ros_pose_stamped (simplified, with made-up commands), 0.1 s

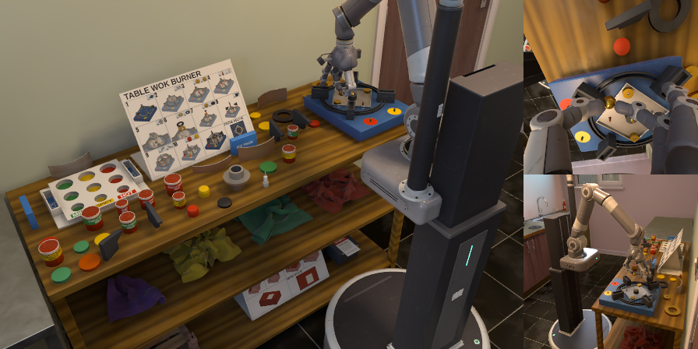R 533 -61 135, 0 1 -100, 98 -20 0, 14, tips 0 -22 158, 30 94 176, 0 16 160, -30 95 176. Base. Camera -755 1002 1010, 70 -39 -60, -51 -86 -4
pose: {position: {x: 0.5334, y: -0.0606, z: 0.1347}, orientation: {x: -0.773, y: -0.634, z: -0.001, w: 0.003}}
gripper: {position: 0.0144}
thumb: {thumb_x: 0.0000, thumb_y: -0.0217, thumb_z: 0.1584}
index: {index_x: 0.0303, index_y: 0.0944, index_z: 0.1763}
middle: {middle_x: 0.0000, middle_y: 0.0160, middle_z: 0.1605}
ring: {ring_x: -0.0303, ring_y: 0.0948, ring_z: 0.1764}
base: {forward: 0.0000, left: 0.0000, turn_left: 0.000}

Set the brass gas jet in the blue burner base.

pose: {position: {x: 0.5557, y: -0.1038, z: 0.1368}, orientation: {x: -0.704, y: -0.711, z: 0.000, w: 0.000}}
gripper: {position: 0.0000}
thumb: {thumb_x: 0.0000, thumb_y: -0.0153, thumb_z: 0.1550}
index: {index_x: 0.0303, index_y: 0.0941, index_z: 0.1764}
middle: {middle_x: 0.0000, middle_y: 0.0052, middle_z: 0.1549}
ring: {ring_x: -0.0303, ring_y: 0.0950, ring_z: 0.1762}
base: {forward: 0.0002, left: 0.0000, turn_left: 0.000}
